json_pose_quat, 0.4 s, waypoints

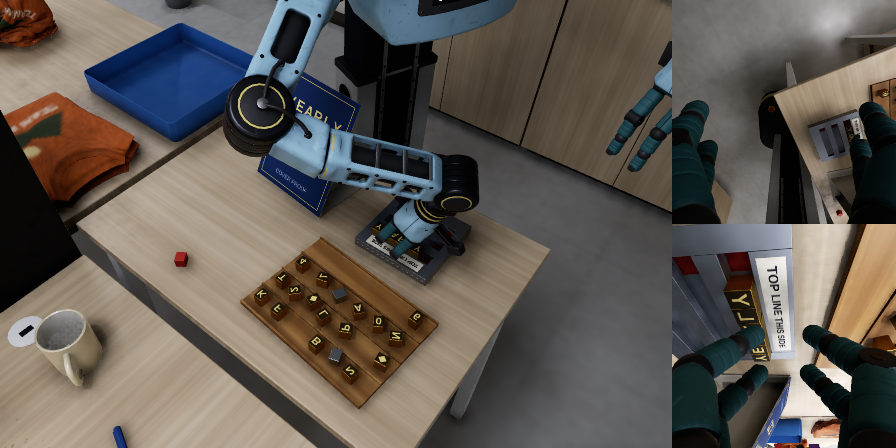R 295 -223 74, -40 -13 -91, 33 -94 -1, 28, tips 18 -22 131, 19 22 131, -19 22 131, -19 -22 131. L 511 39 360, 0 0 -100, 0 -100 0, 112, tips 19 66 131, 19 -66 131, -19 -66 131, -19 66 131. Base. Camera 811 -626 836, -59 32 -75, 47 88 0
{"right": {"position": [0.295, -0.223, 0.074], "rotation": [0.033, 0.962, 0.166, -0.213], "gripper": 0.028, "thumb": [0.018, -0.022, 0.131], "index": [0.019, 0.022, 0.131], "middle": [-0.019, 0.022, 0.131], "ring": [-0.019, -0.022, 0.131]}, "left": {"position": [0.511, 0.039, 0.360], "rotation": [0.000, -1.000, 0.000, 0.001], "gripper": 0.112, "thumb": [0.019, 0.066, 0.131], "index": [0.019, -0.066, 0.131], "middle": [-0.019, -0.066, 0.131], "ring": [-0.019, 0.066, 0.131]}, "base": [0.000, 0.000, 0.000]}

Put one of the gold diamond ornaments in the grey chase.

{"right": {"position": [0.297, -0.342, 0.076], "rotation": [0.015, 0.973, 0.081, -0.217], "gripper": 0.029}, "left": {"position": [0.511, 0.038, 0.360], "rotation": [0.001, -1.000, 0.000, 0.001]}, "base": [0.000, 0.000, 0.001]}
